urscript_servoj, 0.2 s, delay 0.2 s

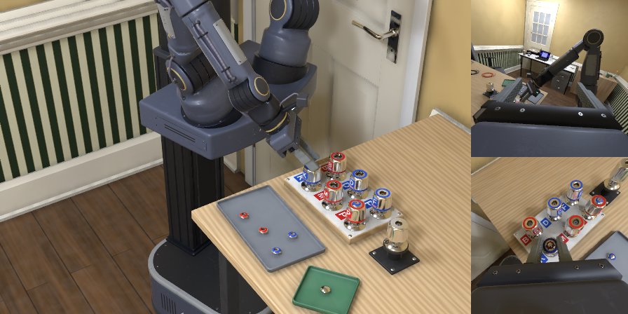R joints 10 11 -6 128 53 17 77, 441 -221 90, 54 36 -76, 55 -83 0, 28. L joints -15 -10 -9 121 69 72 80, 307 33 390, 6 -100 -7, -99 -7 13, 110. Torso joints 523. Camera 1257 -1406 1145, -54 60 -59, 76 65 -2
servoj([0.1704, 0.1932, -0.1046, 2.2306, 0.9269, 0.2965, 1.3412]) # right
rq_move(191) # right
servoj([-0.2685, -0.1685, -0.1503, 2.1170, 1.2084, 1.2496, 1.3919]) # left
rq_move(0) # left
set_torso([0.523])

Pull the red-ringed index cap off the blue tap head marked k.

servoj([0.1783, 0.1993, -0.0969, 2.2325, 0.9433, 0.2912, 1.3233]) # right
rq_move(255) # right
servoj([-0.2688, -0.1680, -0.1499, 2.1153, 1.2082, 1.2497, 1.3936]) # left
